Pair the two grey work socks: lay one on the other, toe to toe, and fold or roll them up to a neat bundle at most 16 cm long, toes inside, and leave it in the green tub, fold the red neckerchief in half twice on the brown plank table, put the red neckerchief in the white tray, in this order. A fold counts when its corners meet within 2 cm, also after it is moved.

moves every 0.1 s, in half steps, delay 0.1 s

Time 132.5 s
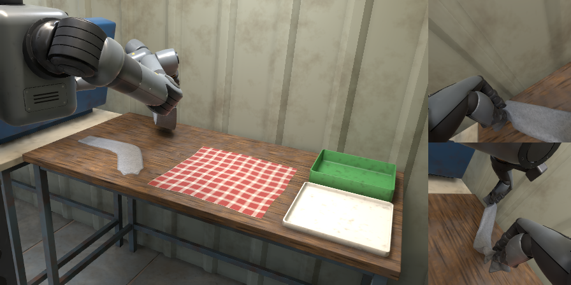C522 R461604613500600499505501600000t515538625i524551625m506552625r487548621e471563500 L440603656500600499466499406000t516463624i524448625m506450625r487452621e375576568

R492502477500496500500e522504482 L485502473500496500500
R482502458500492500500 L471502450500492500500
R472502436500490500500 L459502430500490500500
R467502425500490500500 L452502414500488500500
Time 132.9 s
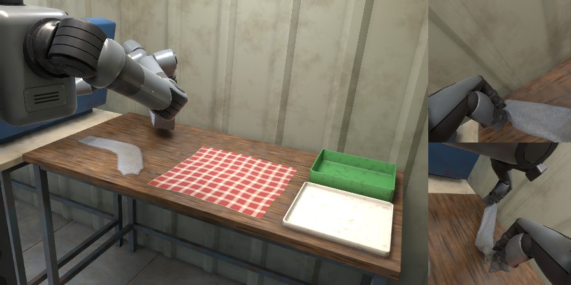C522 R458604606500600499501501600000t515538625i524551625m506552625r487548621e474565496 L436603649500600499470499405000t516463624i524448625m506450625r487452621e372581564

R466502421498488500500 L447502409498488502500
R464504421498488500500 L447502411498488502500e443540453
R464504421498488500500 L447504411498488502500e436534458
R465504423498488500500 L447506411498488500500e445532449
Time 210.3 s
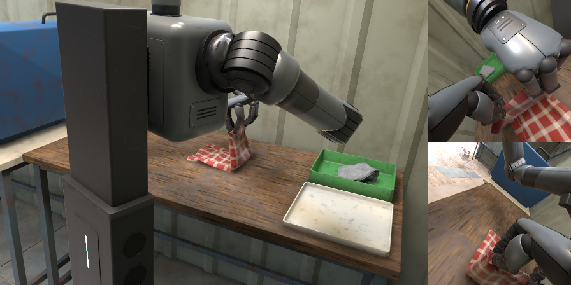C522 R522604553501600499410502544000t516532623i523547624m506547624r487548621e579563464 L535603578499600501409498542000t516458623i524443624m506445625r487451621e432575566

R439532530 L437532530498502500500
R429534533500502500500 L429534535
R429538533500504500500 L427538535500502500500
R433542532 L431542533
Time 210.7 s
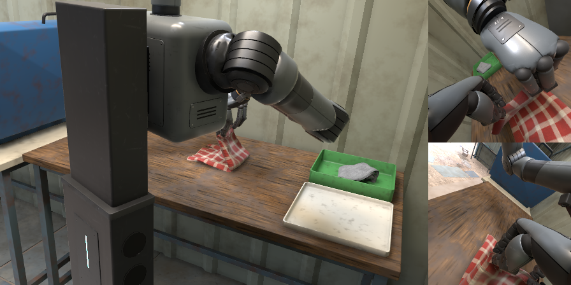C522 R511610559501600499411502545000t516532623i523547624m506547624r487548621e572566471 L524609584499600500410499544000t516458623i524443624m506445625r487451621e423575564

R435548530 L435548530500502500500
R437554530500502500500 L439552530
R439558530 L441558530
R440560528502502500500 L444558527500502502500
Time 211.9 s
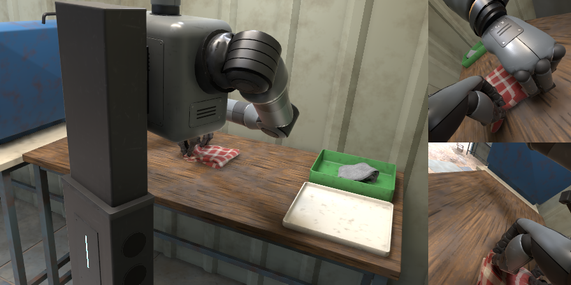C522 R483636572501600499412501547000t516532623i523547624m506547624r487548621e548571487 L496634597498600501411498546000t517458623i524443624m506446625r487451621e409575556

hold
R496504500t504530488 L496504502i499516493
R494504503t503521493i499493497m500499498r500505501 L494504503t503482492i499509496m500506497r500495501
R494502503t501504498i501509500m500511500r499514501 L494502503t501502498i500497499m500494498r499490501
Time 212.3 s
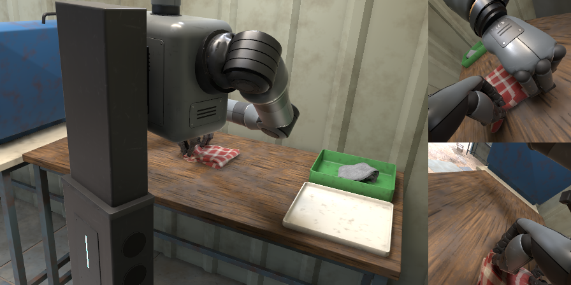C522 R483636572501600499412501547000t516532623i523547624m506547624r487548621e548571487 L496634597498600501411498546000t517458623i524443624m506446625r487451621e409575556

R494502503t501492500i502521501m500520501r498517500e505488508 L494502503t500517500i501488500m500490498r498478502
R494502503t500489501i502520501m500518501r499516499e507482511 L494502503t500520501i501487501m500487499r498483500
R494502503t500489501i502516500m500514500r499510499e507482511 L494502503m500488501r499490499
R494500503i501506500m500506500e505484510 Lt500506501m500494501
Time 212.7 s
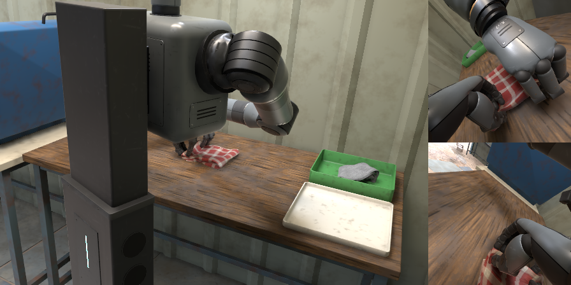C522 R482636572501600499412501548020t517528623i525564625m506565625r486565621e548569489 L495634598498600501411498546019t517471623i525433624m506436624r486432622e408575556

R494502501t500499500m500502500e505486510 L496502500i500499500
R494500503r500501500e505484510 L494502501
R496502502e503486508 L494502503
R496502500e503490506
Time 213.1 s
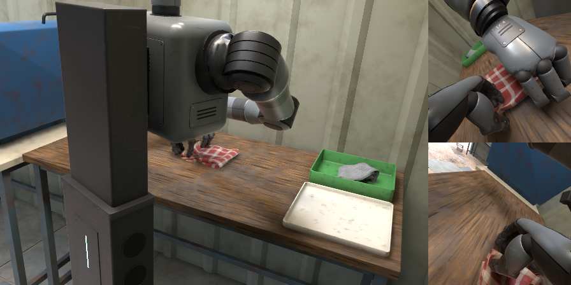C522 R481636573501600499412501548031t517523623i526571625m506570624r485570621e548567491 L494634598498600501411498546031t517477624i526430625m506430624r485430621e407575556

R498502500
hold
R500498500t500497500i500502500m500503500r500503500 L500498500t500502500i500498500m500498500r500497500
R500482500 L500482500t500503500m500497500
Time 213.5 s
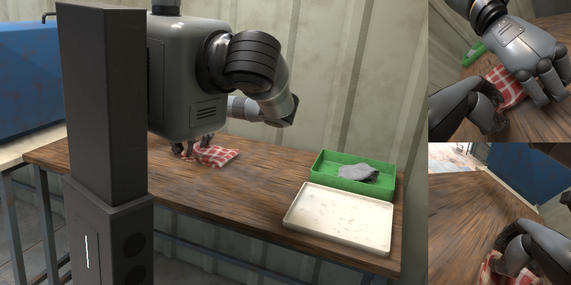C522 R481636573501600499412501548030t517524623i526571625m506570624r485570621e549566491 L494634599498600501411498546031t517477624i526430625m506430624r485430621e407575556

R500460500i500502500 L500462500i500498500
R500440500 L500444500r500499500
R500432500 L500436498
R498442498 L500444500
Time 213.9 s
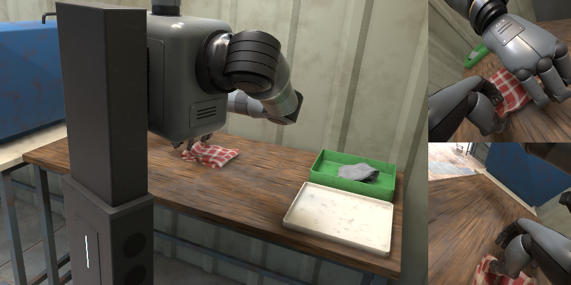C522 R481628573501600499412501548036t517521623i526573625m506573625r485573621e552563492 L494626599498600501411498546036t517479624i526427625m506427625r485427621e406572557

R500458500 L498462500
R500478500 L500480500
hold
hold
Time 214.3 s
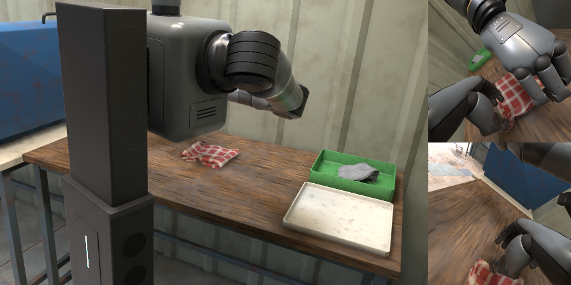C522 R481618573501600499412501548036t517521623i526573625m506573625r485573621e554560492 L494617598498600501411498546036t517480624i526427625m506427625r485427621e404570558

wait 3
L500502498
hold
hold
L500502500
hold
R498506500 L498506502
R492528505 L489526507500498498500
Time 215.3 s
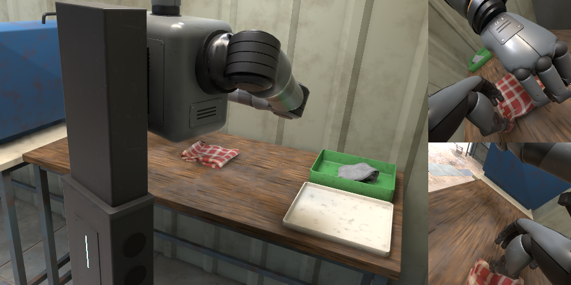C522 R481618573501600499412501548036t517521623i526573625m506573625r485573621e554560492 L494617598498600501411498546036t517480624i526427625m506427625r485427621e404570558

R485550509 L481546512500494498500
R483558510e475500512 L479554512500494500500
R487554507e481488516 L481552510500496500500
R492544505e487484513 L488544505
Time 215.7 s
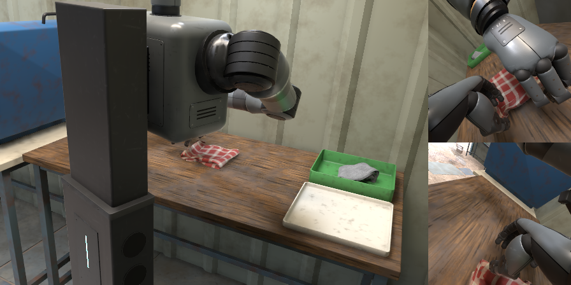C522 R478628575501600499412502548036t517521623i526573625m506573625r485573621e550561494 L490626601499600500410499543036t517480624i526427625m506427625r485427621e404571556

R496536502e491486511 L494536503
R500532502e491494507 L498532500
R498530500 L500530500
R498520500 L500520500
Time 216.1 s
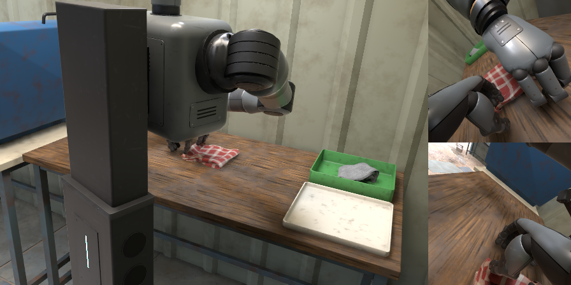C522 R478635575501600499412501548036t517521623i526573625m506573625r485573621e547559496 L489634601499600500409499542036t517480624i526427625m506427625r485427621e405573555

hold
hold
R500500500 L500498500
R500484500 L498482500500498500500
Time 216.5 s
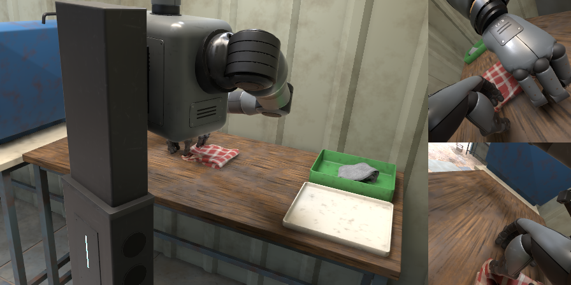C522 R477637575501600499412501548036t517521623i526573625m506573625r485573621e546560496 L489635601499600500409499542036t517480624i526427625m506427624r485427621e405574555

R500464500e523466510 L498462500
R500446500e528448515 L500446500
R498438498e527452512 L500440500
R498446498 L500448500
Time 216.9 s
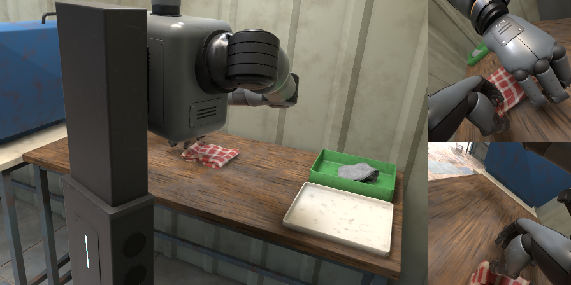C522 R478628575501600499412501548036t517521623i526573625m506573625r485573621e549554497 L489626601499600501409499541036t517480624i526427625m506427624r485427621e403572555

R500462500 L500464500
R500482502 L500482500
R498496500
hold
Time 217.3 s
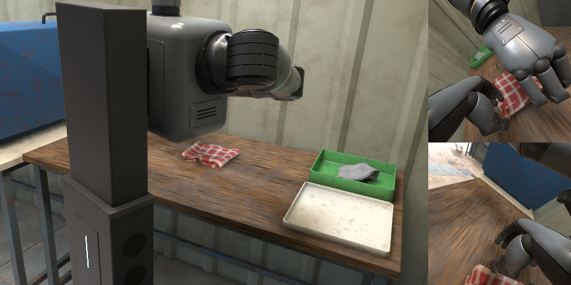C522 R478621575501600499412501548036t517521623i526573625m506573625r485573621e552550498 L489619601499600501409499542036t517480624i526427625m506427625r485427621e402569557

hold
R507504491500514498500t500497500i500503500m500502500r500503500 L488500497500516500500t500502500i500498500m500498500r500498500
R514506481500530498500m500503500 L475500494500532500500t500503500i500497500m500497500r500497500
R523506472500546500500t500497500 L465500491500548500500
R527506467500556502500 L454502484500560500500
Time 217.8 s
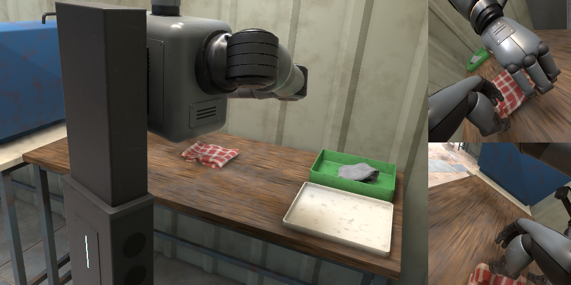C522 R479621573502600499418502557040t517519623i526575625m506575625r485575621e556549497 L487619601499600501414499552039t517481624i526425625m506426625r485425621e402568558

R529506471500562502500 L447502475500566500500
R528504479500566500500 L443504467500568500500
R525502492500566500500 L444506457498568502500
R524502500502564500500r500501500 L449508449498568502500m500499500
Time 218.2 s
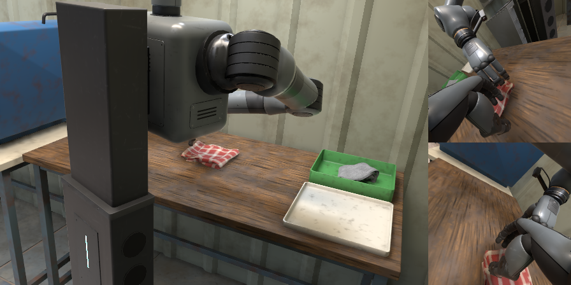C522 R485622567501600498450502587042t517518623i526576625m506576625r485575621e563558487 L476619596500600502447498585041t517482624i526424625m506425625r485424621e401565559

R519502508502562500500 L458508442498566500500e480470502
R509504509500558500500 L467506445500560500500e481460508
R501504510498550498500 L475506448500552502500e485460509
R497504510498542498500 L482504456500544502500e491460513
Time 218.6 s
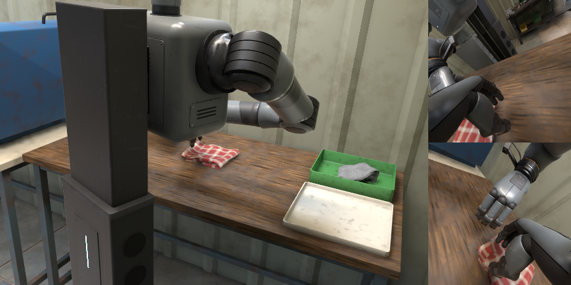C522 R489622568499600499494501600042t517517623i526576625m506576625r485576621e559567484 L467620585500600502493498600042t517483624i526424625m506424625r485424621e397559560

R495502509500536500500 L488504463498536500500e497470512
R497504506500528500500 L493504471498528500500
R498502504500516500500 L496502482500516500500
R498502500 L497502494500506500500
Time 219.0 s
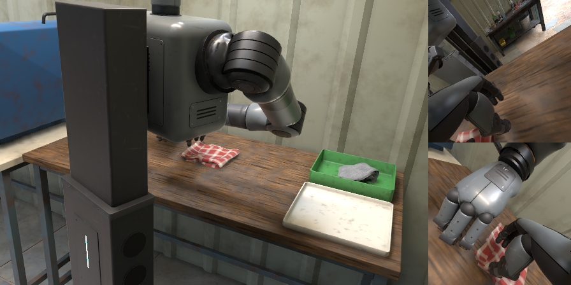C522 R488622569499600498521502598042t517517623i526576625m506576625r485576621e552570486 L464620576500600501521498598042t517483624i526424625m506424625r485424621e396554562

hold
hold
B500500498
B500500489
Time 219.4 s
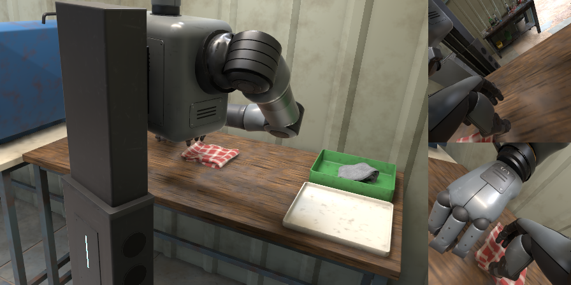C522 R488622569499600498523502597042t517517623i526576625m506576625r485576621e552571486 L464620575500600501524498597042t517483624i526424625m506424625r485424621e396553562

B500500472
R502502500 L502502500 B500500453
B500500442
L506500499 B500500440
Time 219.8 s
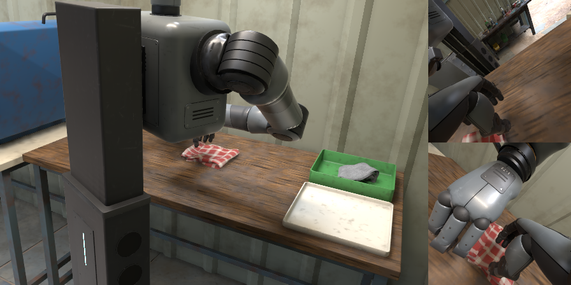C522 R498622567499600498532502595042t517517623i526576625m506576625r485576621e553570480 L475620575501600501532498595042t517483624i526424625m506424625r485424621e404554567

B500500447
L498502500 B500500462
B500500482
L494504501
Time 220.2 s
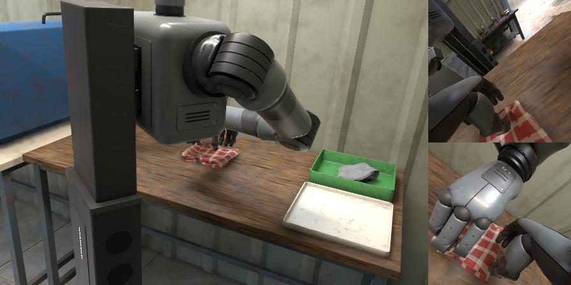C522 R514622561499600499545502589042t517517623i526576625m506576625r485576621e556570466 L492620573500600501545499589042t517483624i526424625m506424625r485424621e422554576

R496502502
hold
hold
hold
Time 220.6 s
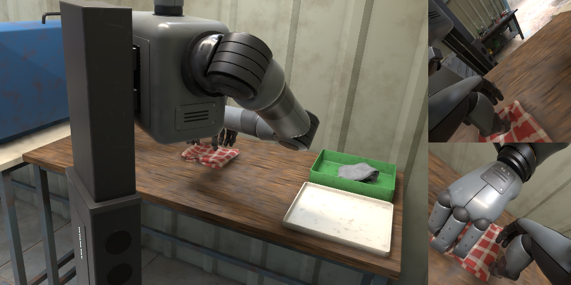C522 R513622562499600499545502589042t517517623i526576625m506576625r485576621e556570466 L491620573501600501545498589042t517483624i526424625m506424625r485424621e422554576

hold
R500516500 L500516500
R502534500 L504534500
R504544500 L506542499
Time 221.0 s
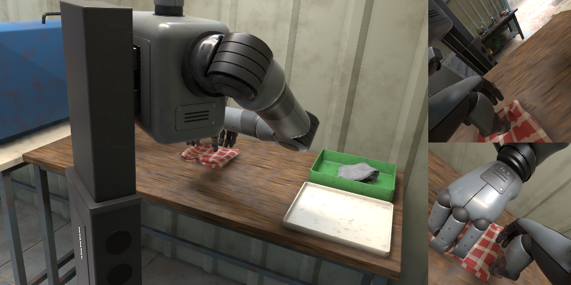C522 R514624562499600499545502589042t517517623i526576625m506576625r485576621e556571466 L491622573501600501545499589042t517483624i526424625m506424625r485424621e422554576

R504544500 L506542501
R504540498500502500500 L506540501
R504538498 L506536499500502500500
R502534498 L504532500
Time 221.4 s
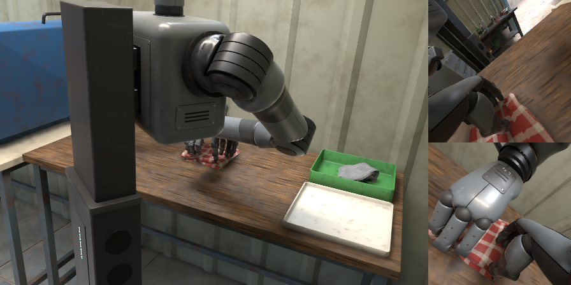C522 R515633561499600498546502589042t517517623i526576625m506576625r485576621e554573465 L493631573500600501545499589042t517483624i526424625m506424625r485424621e425559575

R500530500 L502528500
R500522500 L500522500
R500514500 L498514500
R500512498 L498510500
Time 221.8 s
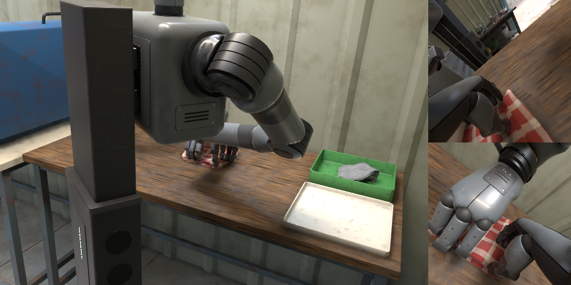C522 R515637561499600499546501589042t517517623i526576625m506575624r485576621e552575464 L494636573500600501546499589042t517483624i526424625m506424624r485424621e427562574

L500510500
R500510500498500500500 L500510502
R500512500 Li500499500
Rm500502502
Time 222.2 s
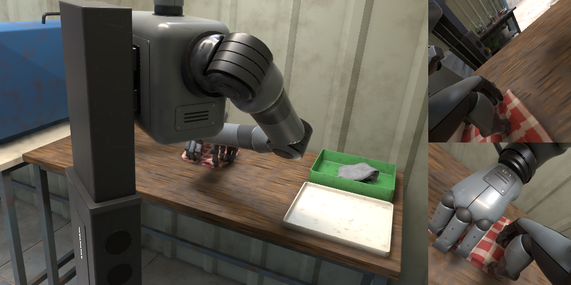C522 R515637561500600499546501589041t517518623i526576625m506575624r485576621e552575464 L493636573500600501546499589042t517483624i526424625m506424624r485424621e427563574

Rt500500501i500498500m500501502r500499500 L500510500t500498500i500501500m500501500r500501500
R500512502t500504500i499494500m500497501r500495500 L500510502500500500500t500494500i500504500m500505500r500505500
Rt500505500m500496501 L500510504
R502512504498500500500t500505500i499494500m500496501r500495500 L503510506500500500500t500495499i500504500m500504500r500505500
R503512506t500504500i499494500m500496501r500495500 Lt500495499i500504500m500504500r500505500
